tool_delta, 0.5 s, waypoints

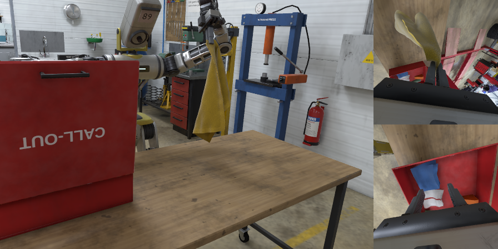R -347 346 1084, 4 100 3, 59 0 -81, 58. L 101 26 1322, 10 84 -54, 38 -53 -76, 5. Base. Camera 573, 1 28 96, 100 -5 0

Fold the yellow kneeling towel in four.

R530503501500512495497 L485493497502491538495 B500500500
